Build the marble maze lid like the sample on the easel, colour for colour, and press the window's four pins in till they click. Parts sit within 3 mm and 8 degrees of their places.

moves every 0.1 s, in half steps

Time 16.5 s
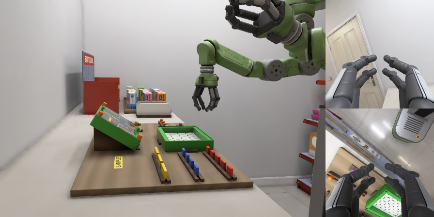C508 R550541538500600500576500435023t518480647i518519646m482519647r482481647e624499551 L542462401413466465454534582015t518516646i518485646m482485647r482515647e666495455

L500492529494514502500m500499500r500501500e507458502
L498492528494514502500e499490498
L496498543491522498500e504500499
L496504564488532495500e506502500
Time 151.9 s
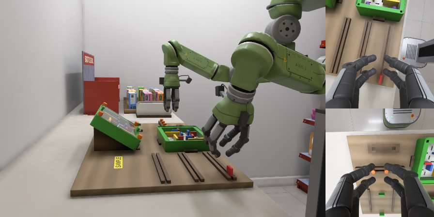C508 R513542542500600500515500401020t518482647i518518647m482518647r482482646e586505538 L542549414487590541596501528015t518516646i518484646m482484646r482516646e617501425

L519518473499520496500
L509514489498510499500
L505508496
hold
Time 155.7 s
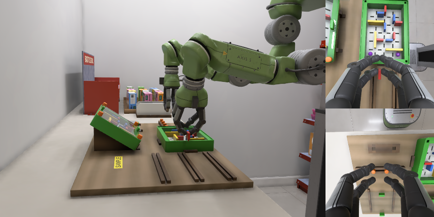C508 R513542542500600500515500401020t518482647i518518647m482518647r482482646e586505538 L522545454494591541599500515000t518506646i518493646m482491646r482510646e602496436

L472500560
L481502543i500504498
L492510523
L498516509
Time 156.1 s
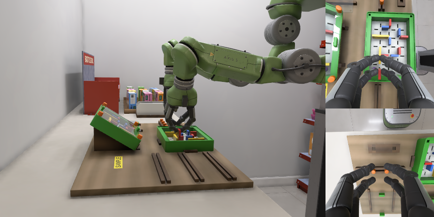C508 R513543542500600500515500401020t518482647i518518647m482518647r482482646e586505538 L516547467494591541599500516000t518506646i518493646m482491646r482510646e598496439

L501516502
L501512498i500503499
L501506498
hold
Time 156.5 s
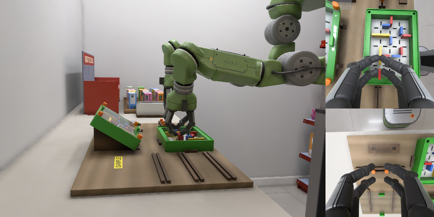C508 R513542542500600500515500401020t518482647i518518647m482518647r482482646e586505538 L516550467493591541599500516000t518506646i518493646m482491646r482510646e598498439

Lt500498499
hold
hold
L504500499500502500500
L506504498
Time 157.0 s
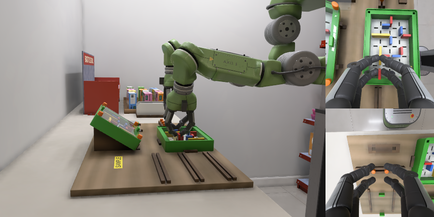C508 R513542542500600500515500401020t518482647i518518647m482518647r482482646e586505538 L516550467494591542599500515000t518506646i518493646m482491646r482510646e597498439

L506508498500502500500
L504512499
L502514499
L502512499
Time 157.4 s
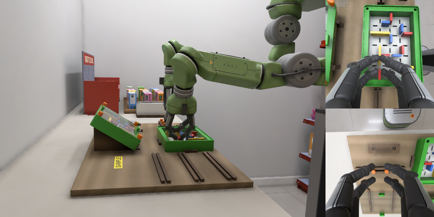C508 R513542542500600500515500401020t518482647i518518647m482518647r482482646e586505538 L516553467494591542599500514000t518506646i518493646m482491646r482510646e598499439

L502508499
L502506501
hold
Lt500497499
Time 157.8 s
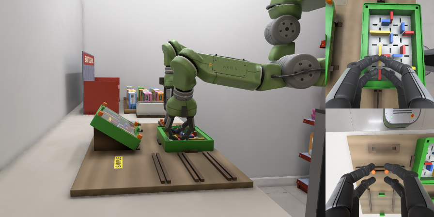C508 R513542542500600500515500401020t518482647i518518647m482518647r482482646e586505538 L516554467494591542599500514000t518506646i518493646m482491646r482510646e598500440

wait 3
Lt500498499
Lt500500499i500501499m500503499r500497499
Lt500505500i500496500m500499500r500501500
Lt500508500i500493500m500496500r500504500
Lm500496500
Lm500496500r500503500
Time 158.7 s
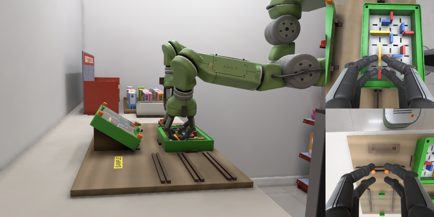C508 R513542542500600500515500401020t518482647i518518647m482518647r482482646e586505538 L516554467494591542599500514009t518513646i518488646m482488646r482513646e598500440

L504496499m500498500
L504486499
L503472497t500502500i500498500m500498500r500501500
L505456490r500501500
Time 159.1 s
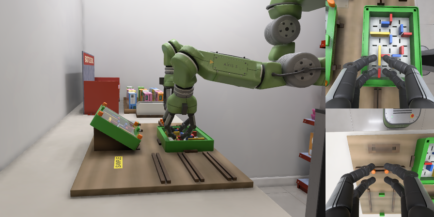C508 R513542542500600500515500401020t518482647i518518647m482518647r482482646e586505538 L516551467494591542599500514013t518514646i518486646m482486646r482514647e598498439

L509444481m500499500r500501500
L518458463
L525476445
L532490424
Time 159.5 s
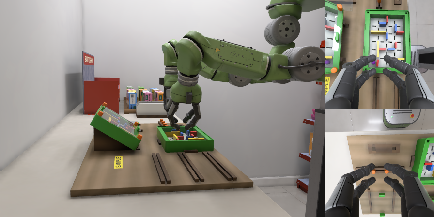C508 R513543542500600500515500401020t518482647i518518647m482518647r482482646e586505538 L519543461494591542599500514015t518516646i518484646m482484646r482515647e601495437

L539496405
L545500393
L548500386500498500500
L546500388
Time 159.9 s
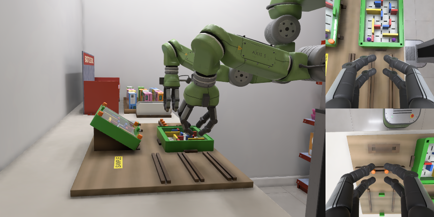C508 R513542542500600500515500401020t518482647i518518647m482518647r482482646e586505538 L528542437493591542599501515016t518516646i518484646m482484646r482515647e608494430

L544500393
L538500410
L530500431
L521498452
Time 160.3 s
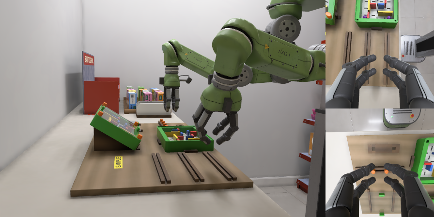C508 R513542542500600500515500401020t518482647i518518647m482518647r482482646e586505538 L536542417493590542599501515016t518516646i518484646m482484646r482515647e611493424

L516498468
L508500485
hold
hold
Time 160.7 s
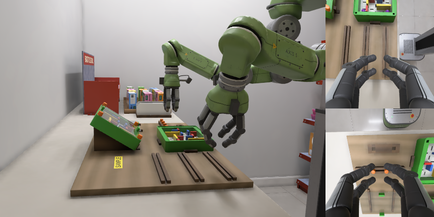C508 R513542542500600500515500401020t518482647i518518647m482518647r482482646e586505538 L538542413493591542599501515016t518516646i518484646m482484646r482515647e611493422

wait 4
L502498501
hold
hold
hold
L504498499
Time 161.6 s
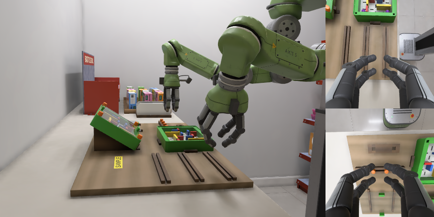C508 R513542542500600500515500401020t518482647i518518647m482518647r482482646e586505538 L538542413493591542599500515016t518516646i518484646m482484646r482515647e611493422

R505498496 L505498496 B501498500
R506498492 L507498494 B502496500
R508500491 L508500493 B502495500
R508500491 L508500491 B503494500
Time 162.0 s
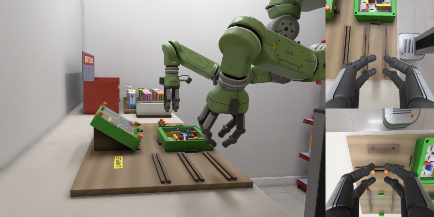C508 R513543542500600500515500401020t518482647i518518647m482518647r482482646e586505539 L538542413493591542599500515016t518516646i518484646m482484646r482515647e611493423

R511498488 L511498486 B503492500
R512498484 L512498484 B504491500
R514500483 L514498483 B504491500
R515500481 L515498481 B505490499
